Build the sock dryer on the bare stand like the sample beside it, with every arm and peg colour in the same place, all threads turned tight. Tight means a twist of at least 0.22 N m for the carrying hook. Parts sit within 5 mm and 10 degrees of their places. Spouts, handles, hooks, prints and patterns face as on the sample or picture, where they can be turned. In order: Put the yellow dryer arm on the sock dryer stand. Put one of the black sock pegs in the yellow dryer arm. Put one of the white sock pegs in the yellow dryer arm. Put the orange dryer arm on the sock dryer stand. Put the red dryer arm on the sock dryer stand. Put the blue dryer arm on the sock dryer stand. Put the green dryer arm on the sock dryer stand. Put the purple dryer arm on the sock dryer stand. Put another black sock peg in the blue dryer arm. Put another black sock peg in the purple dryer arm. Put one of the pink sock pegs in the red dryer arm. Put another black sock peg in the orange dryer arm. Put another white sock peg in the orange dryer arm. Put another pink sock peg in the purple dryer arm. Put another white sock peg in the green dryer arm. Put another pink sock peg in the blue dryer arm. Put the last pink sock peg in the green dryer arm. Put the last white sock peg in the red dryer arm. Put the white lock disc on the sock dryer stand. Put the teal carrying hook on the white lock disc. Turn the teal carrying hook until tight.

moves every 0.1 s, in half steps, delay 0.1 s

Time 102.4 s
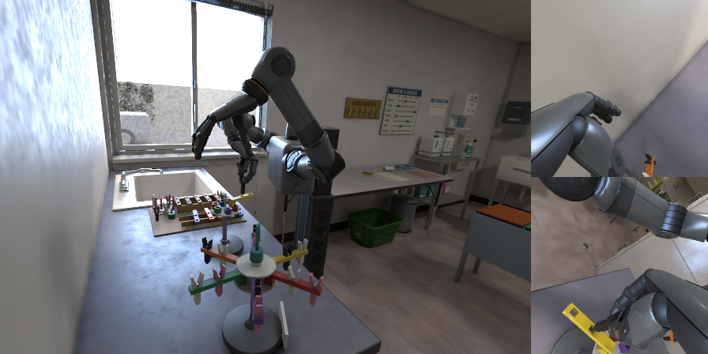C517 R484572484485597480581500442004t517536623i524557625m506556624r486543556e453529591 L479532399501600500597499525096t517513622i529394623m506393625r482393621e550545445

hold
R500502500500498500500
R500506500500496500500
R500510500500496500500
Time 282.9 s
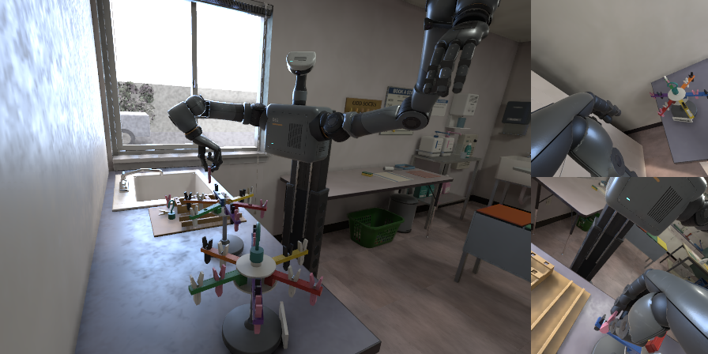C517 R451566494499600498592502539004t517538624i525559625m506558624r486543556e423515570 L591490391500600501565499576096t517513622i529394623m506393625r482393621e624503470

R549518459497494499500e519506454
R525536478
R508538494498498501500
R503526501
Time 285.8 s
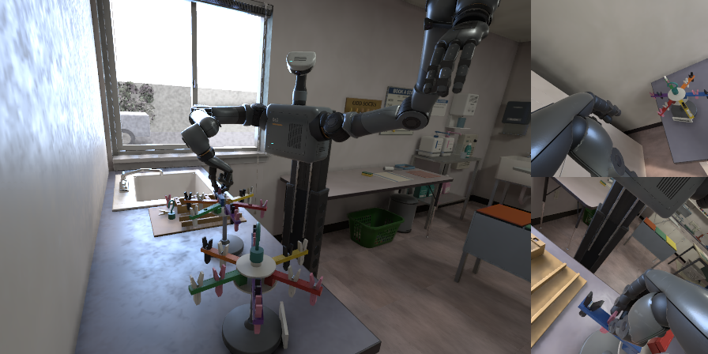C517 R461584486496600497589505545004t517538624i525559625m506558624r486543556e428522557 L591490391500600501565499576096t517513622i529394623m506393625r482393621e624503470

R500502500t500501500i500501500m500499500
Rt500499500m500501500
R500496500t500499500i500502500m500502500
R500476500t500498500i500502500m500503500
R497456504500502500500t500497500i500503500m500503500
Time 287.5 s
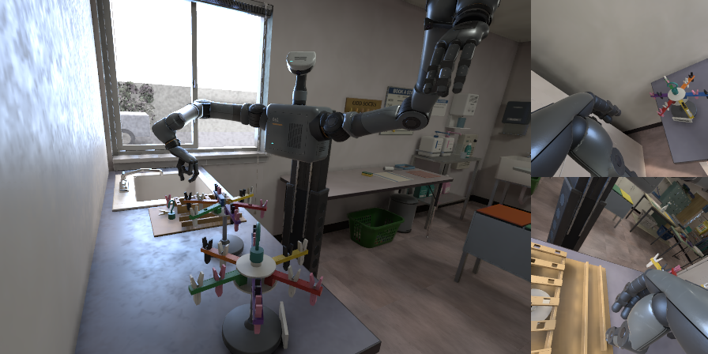C517 R419586520494600495599505484022t517527624i525566625m506566624r487541567e420516602 L591490391500600501565499576096t517513622i529394623m506393625r482393621e624503470

R417526567496534500500
R419528566496534497500
R424534561496532497500
R432542555497530499500
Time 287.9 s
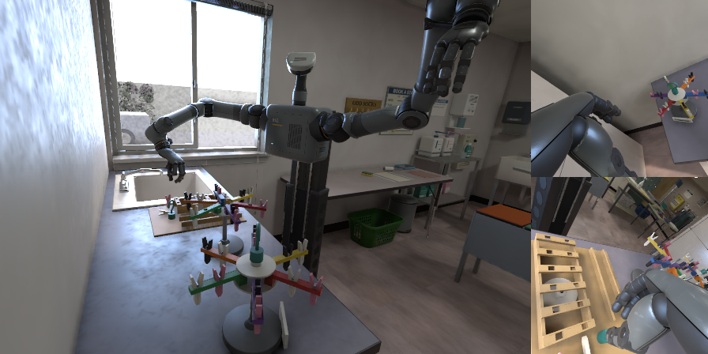C517 R401592535494600493591503459022t517527624i525566625m506566624r487541567e423515614 L591490392500600501565499576096t517513622i529394623m506393625r482393621e624503471

R450552539499526498500
R472556523499522498500e497512499
R488552511497514499500
R496540502498508501500
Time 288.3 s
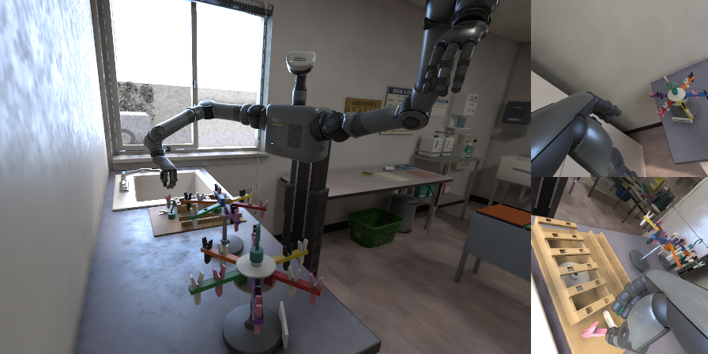C517 R392604543494600493582501442022t517527624i525566625m506566624r487541567e423517617 L591490392500600501565499576096t517513622i529394623m506393625r482393621e624503470

R502524499500504500500
hold
hold
hold
hold
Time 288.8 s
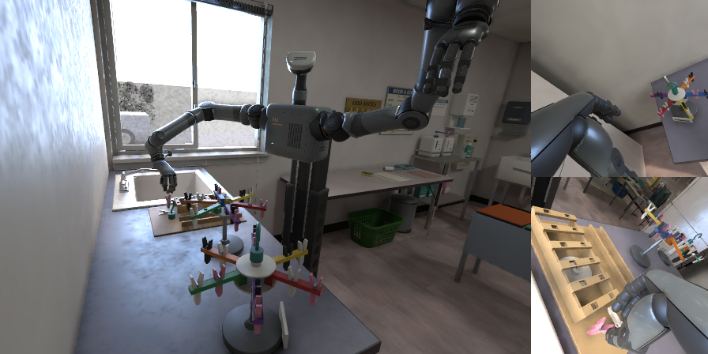C517 R392608543494600493580501440022t517527624i525566625m506566624r487541567e423519616 L591490391500600501565499576096t517513622i529394623m506393625r482393621e624503470

R500510500
R500524500
R500532500
R500534500
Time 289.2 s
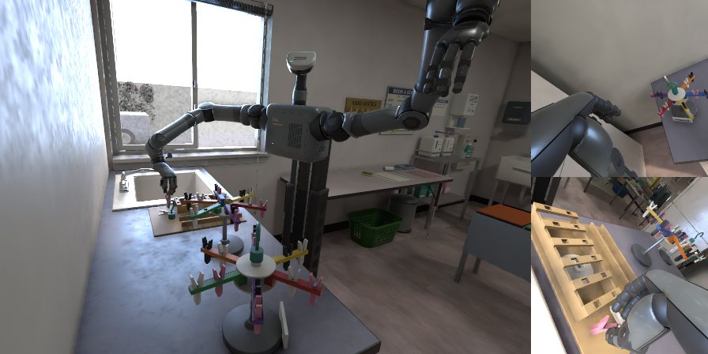C517 R392612543494600493580501440022t517527624i525566625m506566624r487541567e423521615 L591490391500600501565499576096t517513622i529394623m506393625r482393621e624503470

R500528500
R500520500
R500512500
R500504500
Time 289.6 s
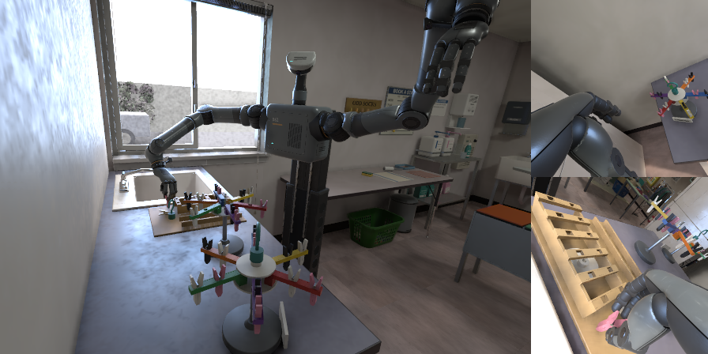C517 R392617543494600493580501440022t517527624i525566625m506566624r487541567e422524614 L591490391500600501565499576096t517513622i529394623m506393625r482393621e624503470

hold
hold
Rt500507500i499494500m500496501
hold
Rt500507500i499494500m500495500
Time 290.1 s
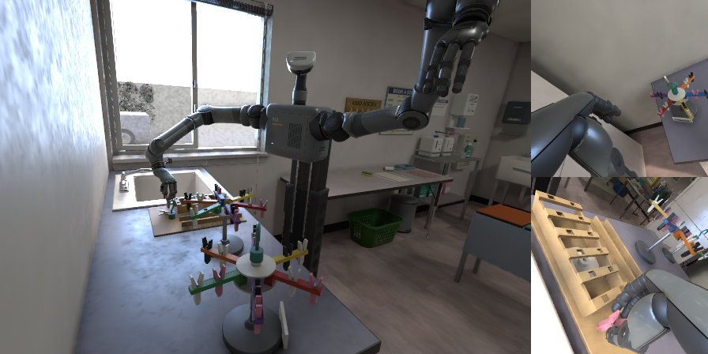C517 R392617542494600493580501440017t517530624i525563625m506564625r487541567e422524613 L591490391500600501565499576096t517513622i529394623m506393625r482393621e624503470

Rt500506499i499494499m500494499
Rt500506500i499494500m500494500
Rt500504500i500496500m500495500
Rt500503499i500499499m500499499
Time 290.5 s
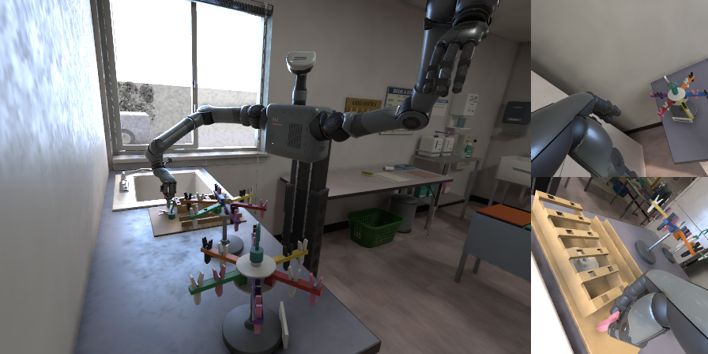C517 R392617542494600493580501440006t517535624i524558625m506558625r487541567e422524613 L591490391500600501565499576096t517513622i529394623m506393625r482393621e624503470

Rt501508497i500497498m500498498r500500498
Rt502513495i500495497m500496497r500500497
hold
Rt501512496i499493498m500494498r500500497
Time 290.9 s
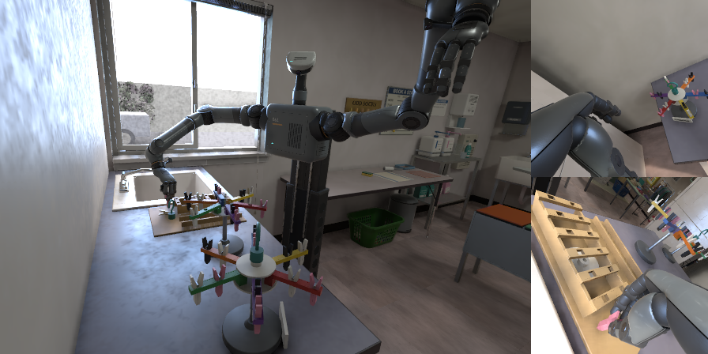C517 R392617542494600493580501440005t517537624i524558624m506558624r487541564e422524613 L591490391500600501565499576096t517513622i529394623m506393625r482393621e624503470

R500496500r500500497
R500484500
R500464500r500500497
R500442500
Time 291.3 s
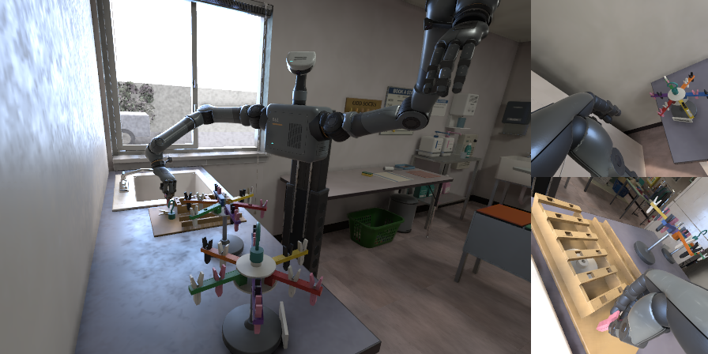C517 R392615542494600493580501441004t517537623i524558625m506558625r487541561e422524614 L591490391500600501565499576096t517513622i529394623m506393625r482393621e624503470

R502422499
R507406492r500501497e509452518
R515394477502500499500
R530402458
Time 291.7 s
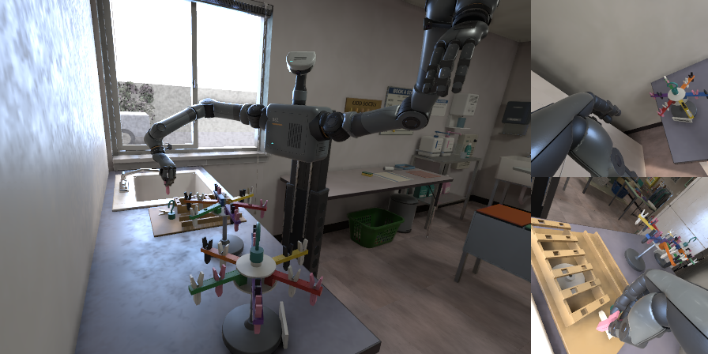C517 R392597541493599493580501440004t517537623i524558625m506558625r487541558e424515618 L591490392500600501565499576096t517513622i529394623m506393625r482393621e624503470

R543416435
R555434418r500501499
R561450408502500499500
R564458405e486496451
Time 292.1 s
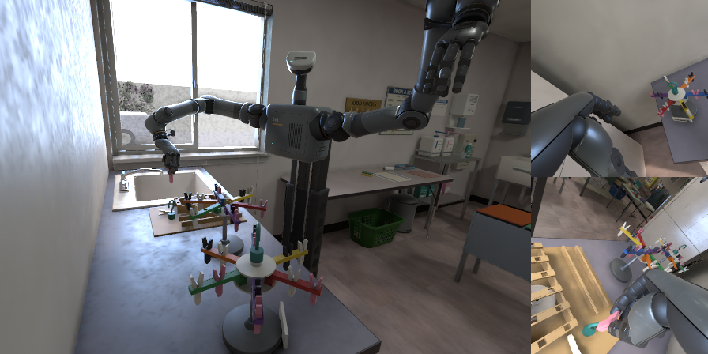C517 R403580526494600494580501440004t517537623i524558625m506558625r487542556e424511616 L591490392500600501565499576096t517513622i529394623m506393625r482393621e624503470

R564462405
R565464406
R565464404501502497500
R565468404
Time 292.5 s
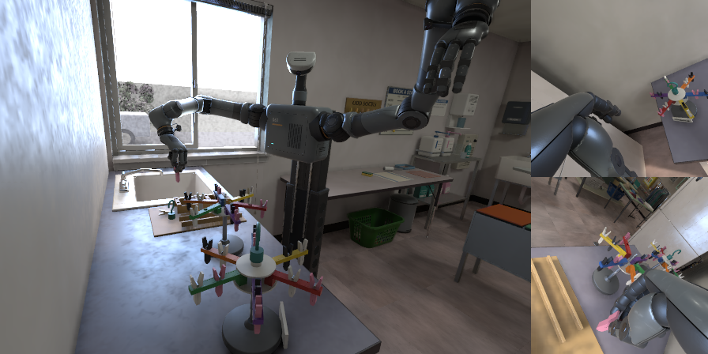C517 R417571505494600495580502440004t517537623i524558625m506558625r486543556e421511604 L591490391500600501565499576096t517513622i529394623m506393625r482393621e624503471

R566472401500500500500e496500417
R567478403500500500500e502496416
R568484400e508498410
R568492400500500500500
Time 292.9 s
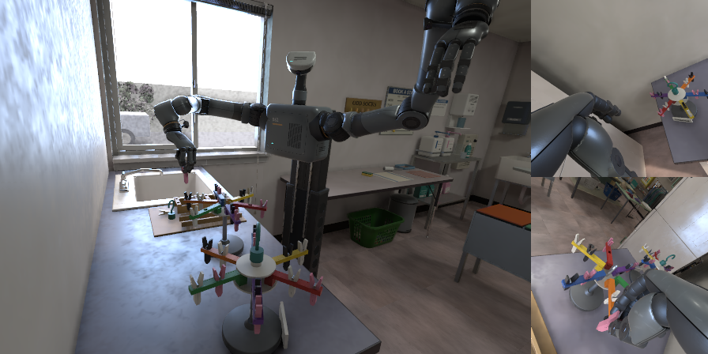C517 R432566483495600496580502440004t517537623i524558625m506558625r486543556e420511586 L591490391500600501565499576096t517513622i529394623m506393625r482393621e624503470

R568496400
R567504403500500500500
R563508407e538506407
R555512418e540504416
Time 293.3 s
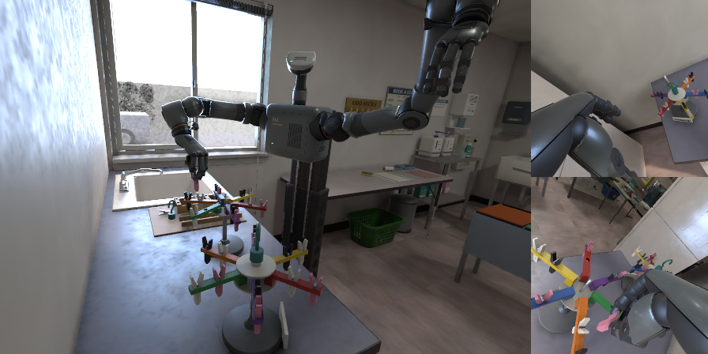C517 R447566461495600497580502440004t517537623i524558625m506558625r486543556e425513564 L591490391500600501565499576096t517513622i529394623m506393625r482393621e624503470

R546516432499500498500e540510433
R532526452
R513534478
R504530494
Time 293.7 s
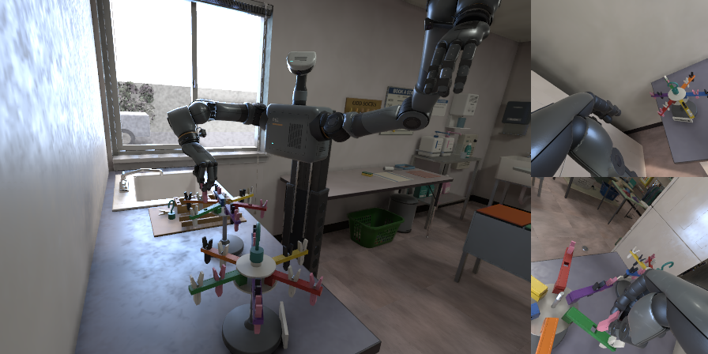C517 R456570447496600498580502440004t517537623i524558625m506558625r486543556e434515549 L591490391500600501565499576096t517513622i529394623m506393625r482393621e624503470

R498514501
hold
hold
hold
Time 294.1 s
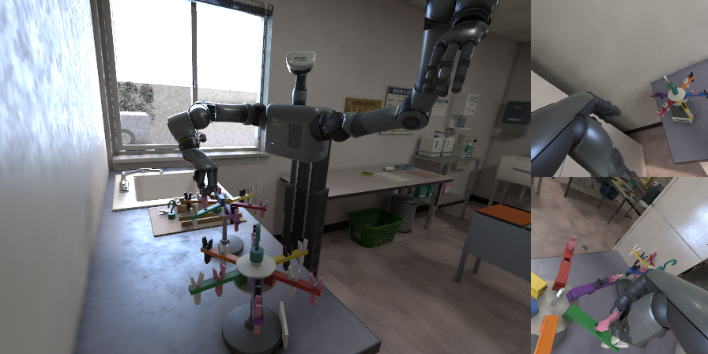C517 R456573447496600497580501440004t517537623i524558625m506558625r486543556e434517548 L591490391500600501565499576096t517513622i529394623m506393625r482393621e624503470

R502502499499502503500
R502506499499504503500
R502508499
R501510502
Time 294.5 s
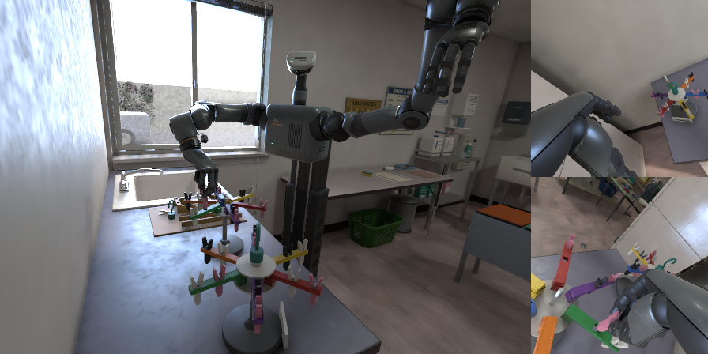C517 R456574447495600497579502439004t517537623i524558625m506558625r486543556e434517548 L591490391500600501565499576096t517513622i529394623m506393625r482393621e624503470

R501510502
R500508500
R500506500
hold
